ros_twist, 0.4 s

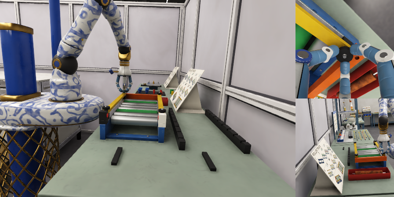R 300 249 121, 0 0 -100, -19 98 0, 23, tips 0 -19 145, 17 8 145, -16 10 145. Base. Camera 487 -838 286, -3 98 -19, 100 4 4

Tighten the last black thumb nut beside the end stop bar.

twist: {linear: {x: 0.001, y: 0.000, z: 0.000}, angular: {x: 0.02, y: 0.01, z: -2.24}}
gripper: {position: 0.008}
thumb: {thumb_x: 0.000, thumb_y: 0.000, thumb_z: 0.000}
index: {index_x: 0.000, index_y: 0.000, index_z: 0.000}
middle: {middle_x: 0.000, middle_y: 0.000, middle_z: 0.000}
cmd_vel: {linear: {x: 0.000, y: 0.000}, angular: {z: 0.000}}
